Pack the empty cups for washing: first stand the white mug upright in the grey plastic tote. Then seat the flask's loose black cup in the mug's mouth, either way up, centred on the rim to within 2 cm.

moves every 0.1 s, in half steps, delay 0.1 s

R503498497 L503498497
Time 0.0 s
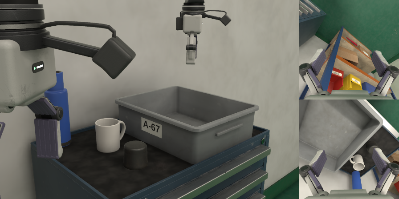C516 R526538493500600500483500401096e602458491 L466538321500600501483501401096e534445309

R495502498
R483508497
R458520495500496500500 L501500497
R431532494500492500500
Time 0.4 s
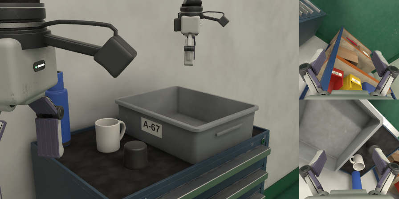C516 R524539493500600500483500401096e599458491 L467538321500600500483500401096e534445309

R409544493501486502500
R398550493501480502500
R395554495501476502500
R396554494501474502500
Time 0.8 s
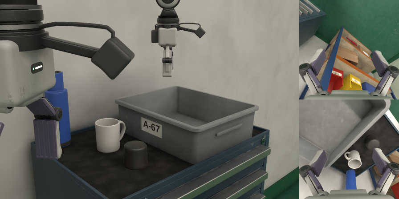C516 R507548492501600500493500400096e578455482 L466538321500600500483500401096e534445309

R396556494499474503500
R396556492500474504500
R396558494500474504500
R396562494502474504500
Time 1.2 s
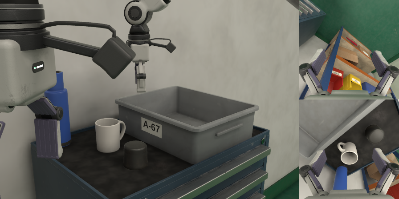C516 R486559491501600500511500401096e554464472 L466538321500600500483500401096e535445309

R403562493501478502500
R412564494501482502500
R434556495500488504500
R459544497
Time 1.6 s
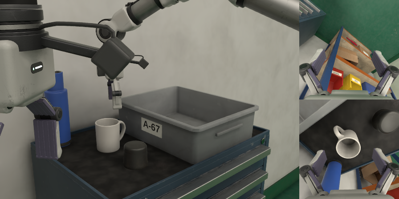C516 R467572491502600500524500403096e536481465 L466538321500600500483500401096e535445309

R484524498
R497508499
hold
hold
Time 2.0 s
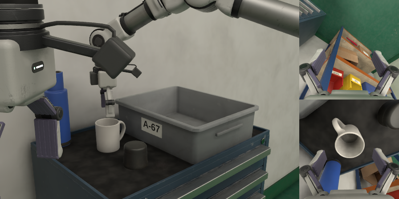C516 R463577490500600500526500403096e531489464 L466538321500600501483501401096e535444309

hold
hold
hold
R505496498
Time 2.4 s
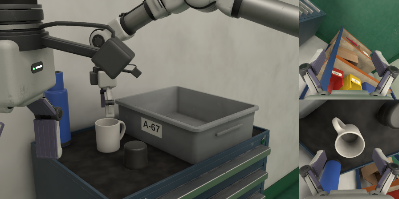C516 R463577490500600500526500403096e531489464 L466538321500600501483501401096e535445309

R507494497
hold
hold
hold
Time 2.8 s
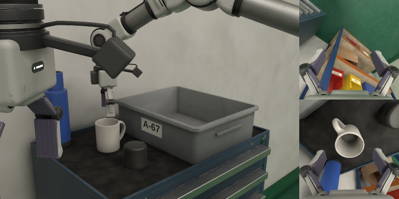C516 R464576490500600500526500403096e531489464 L466538321500600501483501401096e535444309

R501508497500498500500
R501520497
R500542496
R500556496501500497500
R501560497
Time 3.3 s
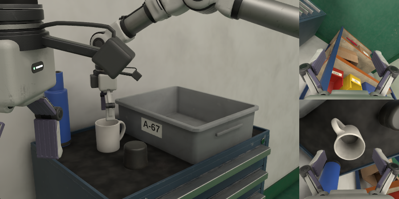C516 R463580490500600500526500404096e530491464 L466538321500600501483501401096e535445309

R501552497500500500500
R504538498
R504526498
R504512498
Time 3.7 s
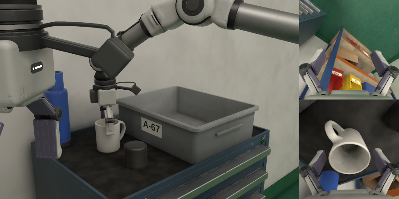C516 R463591490501600500526500404096e528499463 L466538321500600501483501401096e535444309

hold
hold
R503498497500500500468
hold
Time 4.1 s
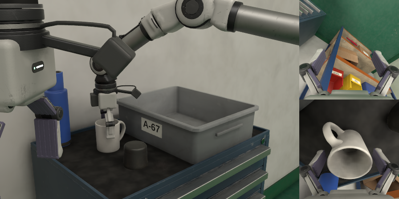C516 R463593490500600500526500404096e527500464 L466538321500600501483501401096e535444309

hold
hold
R504496498
R504486498
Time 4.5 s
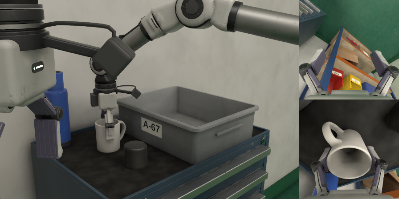C516 R463593490501600500526500404072e527500463 L466538321500600501483501401096e535445309

R504468498
R504438498
R507412497
R513390494
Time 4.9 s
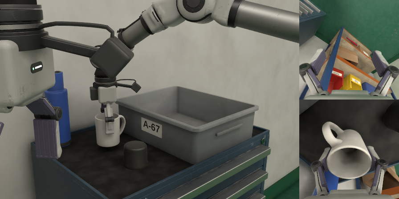C516 R463586490500600500527500404072e528496464 L466538321500600500483500401096e535444309

R519384494500502500500
R533384490
R549394487500504500500
R573416482
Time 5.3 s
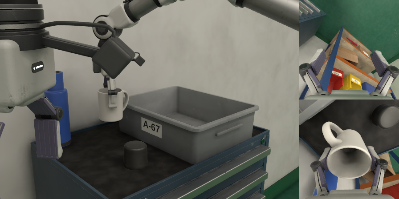C516 R467565489500600500526500403072e535481464 L466538321500600501483501401096e535444309

R593440478501504497500
R608466482501504497500
R615484492499504498500
R616494514499504498500
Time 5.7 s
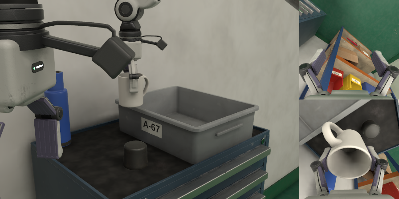C516 R485555486500600501523501403072e550463466 L466538321500600501483501401096e535445309

R610496536
R601498558499504498500
R589504572
R575520574501504497500
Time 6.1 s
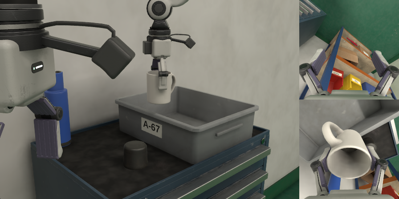C516 R505555494499600499521500402072e569459480 L466538321500600501483501401096e535445309

R559534563
R540538541
R523530522502502499500
R511516506
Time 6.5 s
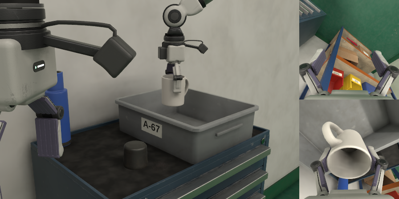C516 R515561505500600499520499402072e582467494 L466538322500600501483501401096e534445309

hold
hold
R504496498
hold
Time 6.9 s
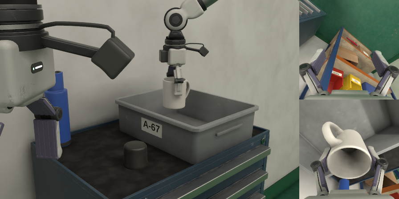C516 R515563505500600500519500402072e583468495 L466538321500600501483501401096e534445309

R504504500
R508514503500502500500
R511536506
R512562508
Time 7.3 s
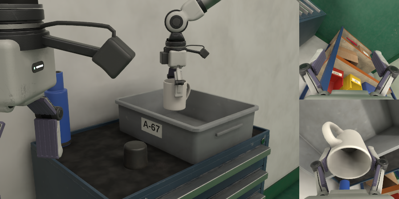C516 R516565506500600500518500402072e583469496 L466538321500600501483501401096e534445309

R511586506
R510598502
R506590499
R503570497
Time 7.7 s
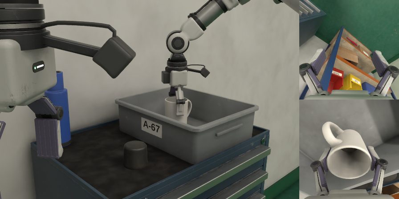C516 R517583508501600499518499402072e579477499 L466538321500600500483500401096e534445309

R503544497
R503524497
R505512496501502502524
hold
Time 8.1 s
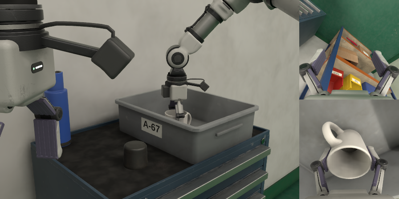C516 R517592508500600500518500402072e574482500 L466538321500600501483501401096e535445309

R503498497
hold
hold
hold
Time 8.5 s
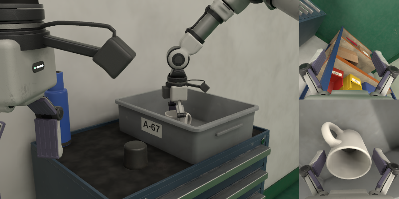C516 R517592508500600500517500401096e573482500 L466538321500600501483501401096e534445309

hold
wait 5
R503486497
R503470497
R502442495
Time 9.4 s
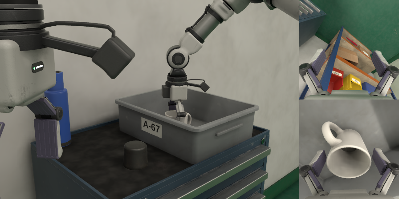C516 R517591508500600500517500401096e574482500 L466538321500600500483500401096e534445309

R500420491
R489412476500502500500
R475416459499504498500
R458438436501508497500
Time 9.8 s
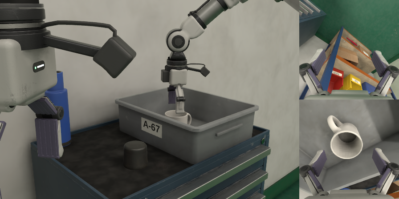C516 R516577505499600500516500401096e579476499 L467538321500600500483500401096e534445309

R443462418500510500500
R438486407500510500500
R436496406498510501500
R438500405498510501500
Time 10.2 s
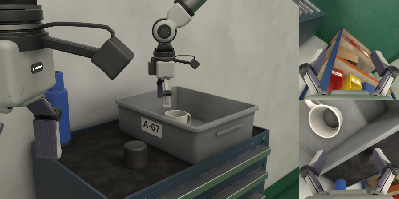C516 R505570490501600501510501401096e567465484 L466538321500600500483500401096e534445309

R438504405498510501500
R438512407499510503500
R440524411499508503500
R453544429498506501500
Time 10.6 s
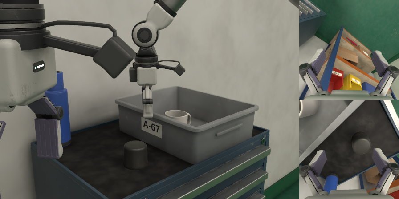C516 R492572472501600501504501400096e550462464 L466538321500600500483500401096e535445309

R465560448496506502500
R483556472
R495542489
R502522499
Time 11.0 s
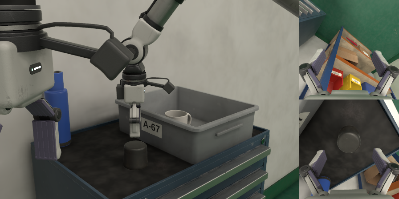C516 R486581463501600500500500400096e539468454 L466538321500600501483501401096e535445309

hold
hold
hold
hold
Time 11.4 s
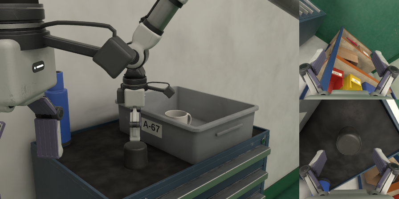C516 R486583464500600500500500400096e537470454 L466538321500600501483501401096e535445309

hold
hold
R503498501
hold
hold
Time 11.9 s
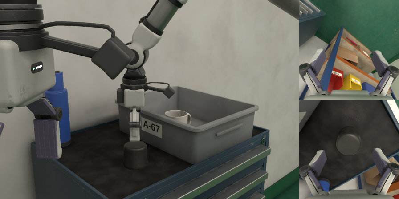C516 R486584464500600500500500400096e537470454 L466538321500600501483501401096e535445309

hold
R502508499
R502520499
R502540499
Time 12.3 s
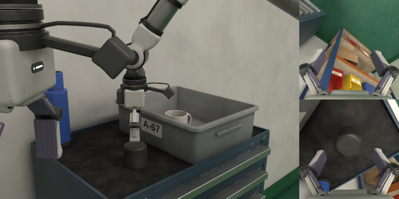C516 R486585464500600500500500400096e537470454 L466538321500600501483501401096e535445309

R502556499503500501500
R504560498
R504550498
R504536498
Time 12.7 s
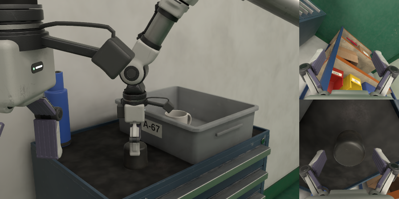C516 R486595464500600501500501400096e533476454 L466538321500600501483501401096e535445309

R502524499
R504512498
hold
hold
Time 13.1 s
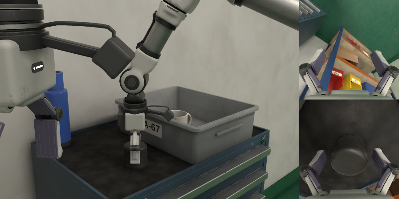C516 R486600464500600501500501400096e531481455 L466538321500600501483501401096e535445309

R502498499500500500462
hold
hold
hold
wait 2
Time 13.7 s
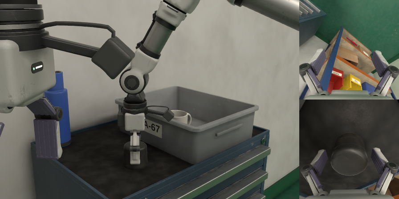C516 R486600464500600501500501400084e531481455 L466538321500600501483501401096e535445309

hold
hold
R502496499
R502486499
R502470499
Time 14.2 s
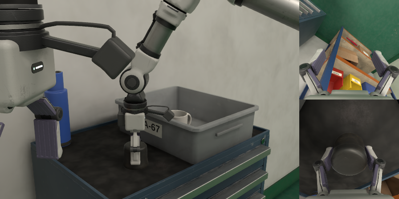C516 R486600464500600501500501400066e531481455 L466538321500600501483501401096e535445309

R504440500
R505414502
R511394510
R518390520
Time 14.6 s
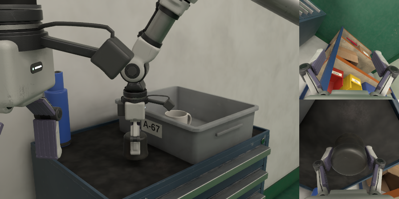C516 R486590464500600501501501400066e535473455 L466538321500600501483501401096e535445309

R530396537
R539406553
R551428569
R559448583
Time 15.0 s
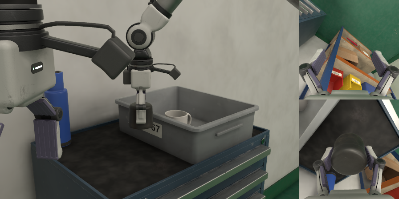C516 R491570470499600500500500400066e548461461 L466538321500600501483501401096e535445309

R568472592
R571490595
R572502597
R570510593
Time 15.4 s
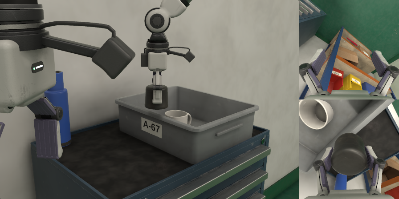C516 R503563487499600500501500400066e566460479 L466538321500600501483501401096e535445309

R565522587
R558530575
R539532548
R522530525
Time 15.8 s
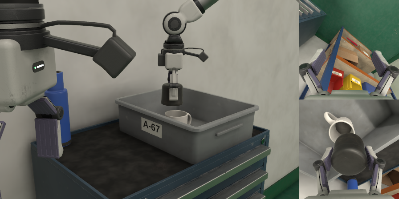C516 R515567504499600500501500400066e581470496 L466538321500600501483501401096e534445309

R510518507
R504506500
hold
R504498498
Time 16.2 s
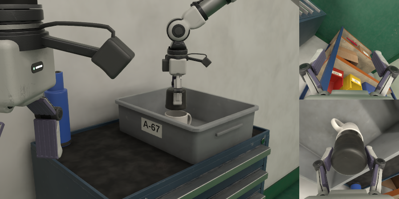C516 R517571508500600501500501400066e583473499 L466538321500600501483501401096e534445309

hold
R504502498
R503510497498500501500
R505518496
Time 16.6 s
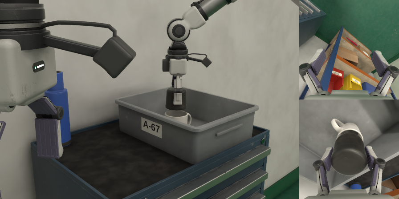C516 R517571508500600501500501400066e583473499 L466538321500600500483500401096e534445309

R505522498
R504520498
R504514498
R503508497500500500529
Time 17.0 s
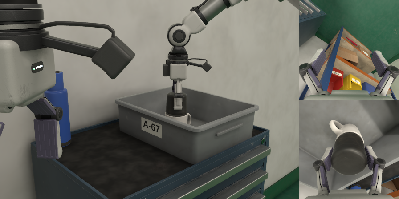C516 R518575508500600500500500400066e582475500 L466538321500600501483501401096e534445309

hold
hold
hold
hold
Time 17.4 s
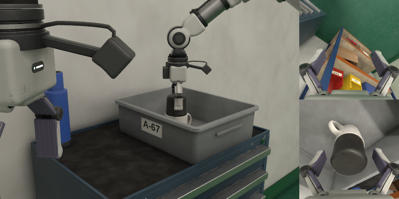C516 R518577508500600500500500400095e582476500 L466538321500600501483501401096e534445309

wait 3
R503496497
hold
hold
R503498497
hold
hold
R503484497
R503466497
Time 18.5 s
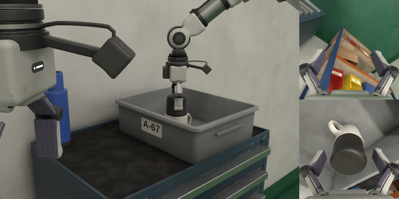C516 R518577508500600500500500400095e582476500 L466538321500600500483501401096e534445309

R505436496
R508412494
R516398486
R521402479
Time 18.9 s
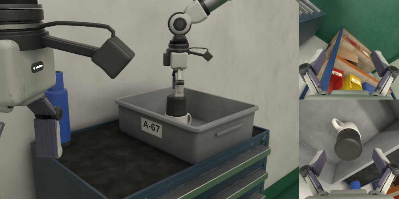C516 R518564507500600500500500400095e586472499 L466538321500600500483501401096e534445309

R520424480
R516450486
R510476493
hold
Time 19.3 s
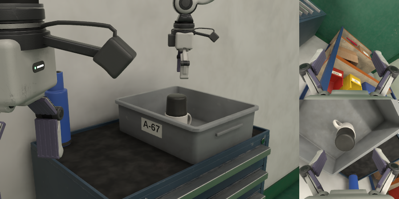C516 R521551505500600500500500400095e594466497 L466538321500600501483501401096e534445309

hold
hold
hold
hold
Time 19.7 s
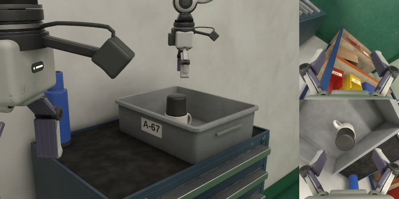C516 R521550505500600499500499400095e595466497 L466538321500600500483500401096e534445309

hold
hold
R501498497
hold
hold
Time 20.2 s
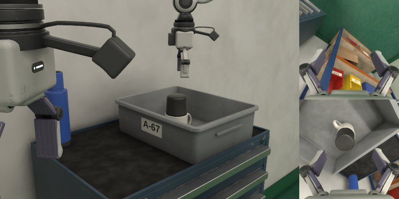C516 R521550505500600499500499400095e595466497 L466538321500600501483501401096e534445309

hold
hold
hold
hold
